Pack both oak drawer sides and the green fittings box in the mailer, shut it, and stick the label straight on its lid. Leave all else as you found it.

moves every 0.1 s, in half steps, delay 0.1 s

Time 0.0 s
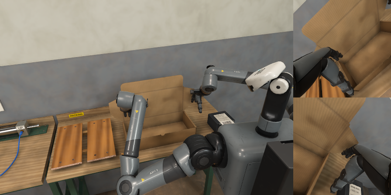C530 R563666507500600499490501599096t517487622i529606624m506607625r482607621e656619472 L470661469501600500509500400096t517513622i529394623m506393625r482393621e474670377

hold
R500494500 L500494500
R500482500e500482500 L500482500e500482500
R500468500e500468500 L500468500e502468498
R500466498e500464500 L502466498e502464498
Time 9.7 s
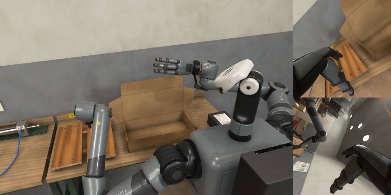C530 R509586464409505540462456419096t517487622i529606623m506607625r482607621e644625465 L431654439501600500524500403096t517513622i529394623m506393625r482393621e448663349

R511542527409506481500
R512544519417506482500e517506492
R511542511425504483500e513508493
R512542505435504484500
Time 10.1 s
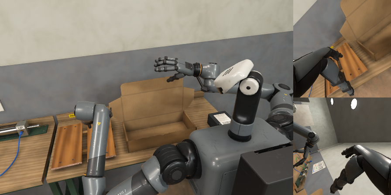C530 R512597469414542528450422463096t517487622i529606623m506607625r482607621e649626462 L431654439501600500524500403096t517513622i529394623m506393625r482393621e448663349

R510538501445504485500
R508532499455504488500
R506524497467502491500
R504518498476502494500
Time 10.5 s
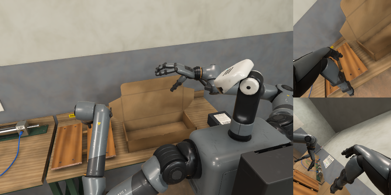C530 R514605468419558510441419496096t517487622i529606623m506607625r482607621e651626461 L431654439501600500524500403096t517513622i529394623m506393625r482393621e448663349

R502510498486502495500
hold
hold
hold
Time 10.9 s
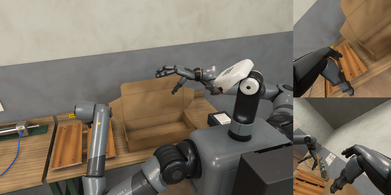C530 R515607468421562505439421504096t517487622i529606623m506607625r482607621e652626461 L431654439501600500524500403096t517513622i529394623m506393625r482393621e448663349

Rt500499500i500501500
Rt500494498i501507497m500504498r500502499
Rt500486493i501511494m500512493r499508496
Rt500481489i502519488m500515490r498516490
Rt500482487i502518486m500515488r498517488
Ri502514488m500510492
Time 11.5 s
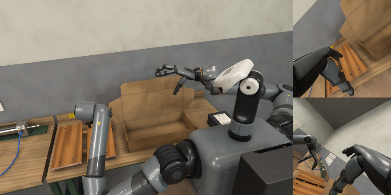C530 R515607468421561506439421504096t517474616i530615619m506617618r481615617e652626461 L431654439501600500524500403096t517513622i529394623m506393625r482393621e448663349

Ri501507493m500509493r499507494
Rt500498498i500504496r499506495
hold
L502502500
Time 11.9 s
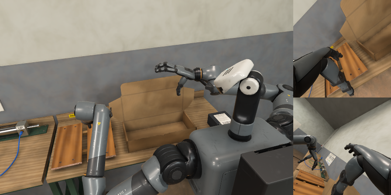C530 R515607468421561506439421504096t517463607i532629608m506630609r480628606e652626461 L431654439501600500524500403096t517513622i529394623m506393625r482393621e448663349

Ri500500499 L506510503502508498500
L516526506505518494500e509510487
L525544508509530491500e519518474
L537558510517540488500e530528465
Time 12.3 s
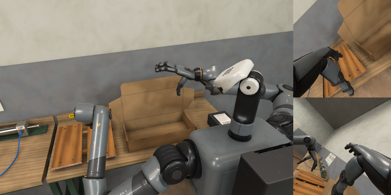C530 R515607468421561506439421504096t517463606i532630607m506631608r479631604e652626461 L432656440502600501520501402096t517513622i529394623m506393625r482393621e450665347

L545566508527544487500e543536454
L552566505538544486500e554536445
L550558501548538485500e562534438
L542548498556526485500e569528434
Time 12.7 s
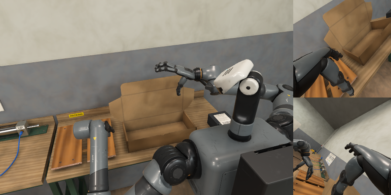C530 R515607468421562505439421504096t517463606i532630606m506631608r479631604e652626461 L443670442515597519487520403096t517513622i529394623m506393625r482393621e458671338

L527538493561510488500e575522431
L510528485561494492500e581516431
L490522477555480497500e580508437
L475518471546468500500e576500445
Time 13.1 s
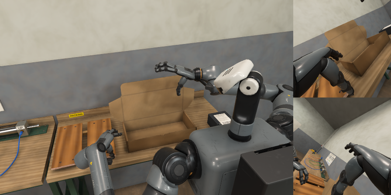C530 R515607468421561505439421504096t517463606i532630606m506631608r479631604e652626461 L449678442524579556482561422096t517513622i529394623m506393625r482393621e474676324

L465516466534464503500e567494454
L463516464524464504500e558492463
L465514466516470506500e545492472
L476510476510478505500e530494483
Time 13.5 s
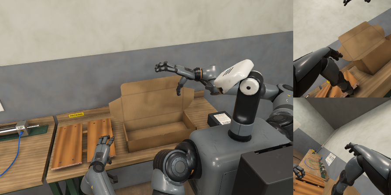C530 R515607468421561505439421504096t517463606i532630606m506631608r479631604e652626461 L443681436507562578497578438096t517513622i529394623m506393625r482393621e489676313

L487506489e513496491
L496502498500498500500
hold
L502500500500500500500
